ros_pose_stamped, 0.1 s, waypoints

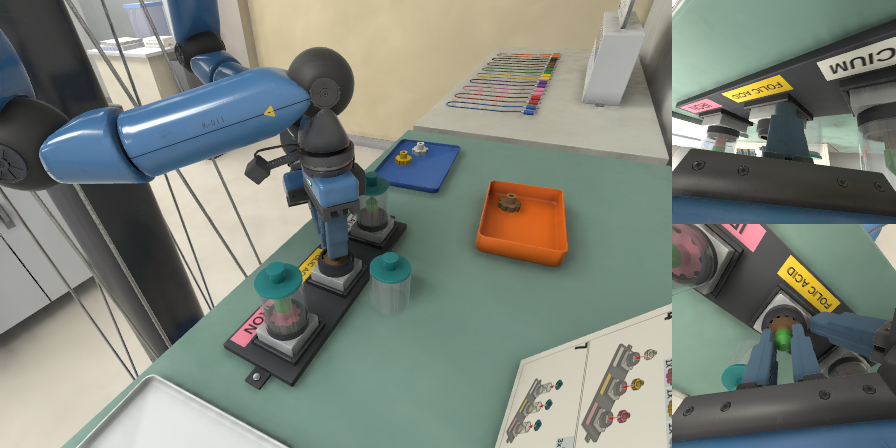R 392 -17 78, 0 0 -100, -67 75 0, 20. L 362 23 41, 40 -48 -78, 77 64 0, 0. Base. Camera 574 -387 403, -35 74 -58, 92 39 -7
right_pose: {position: {x: 0.3921, y: -0.0170, z: 0.0780}, orientation: {x: 0.356, y: -0.934, z: 0.001, w: 0.001}}
right_gripper: {position: 0.0202}
left_pose: {position: {x: 0.3616, y: 0.0225, z: 0.0412}, orientation: {x: 0.400, y: 0.855, z: -0.139, w: 0.301}}
left_gripper: {position: 0.0000}
base: {forward: 0.0000, left: 0.0000, turn_left: 0.000}

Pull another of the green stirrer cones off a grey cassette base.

right_pose: {position: {x: 0.3921, y: -0.0170, z: 0.0840}, orientation: {x: 0.357, y: -0.934, z: -0.001, w: 0.002}}
right_gripper: {position: 0.0000}
left_pose: {position: {x: 0.3611, y: 0.0220, z: 0.0354}, orientation: {x: 0.401, y: 0.857, z: -0.137, w: 0.292}}
base: {forward: 0.0006, left: -0.0002, turn_left: -0.001}
